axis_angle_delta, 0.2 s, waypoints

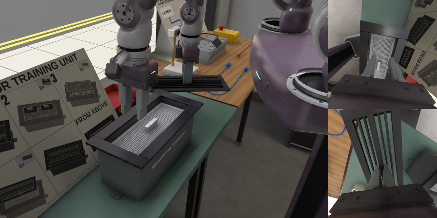R 316 -237 132, -1 0 -100, -25 97 0, 12. L 416 107 202, 1 1 -100, 93 -38 1, 34. Base. Camera 280 647 549, 10 -84 -52, -99 -15 4

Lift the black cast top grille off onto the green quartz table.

right position: 0.0 0.0 -5.2; rotation: 0.13 0.03 -0.99 1.0; gripper: 0.0
left position: 0.1 0.1 0.0; rotation: -0.93 0.10 0.34 0.3
base: 0.0 0.0 0.0
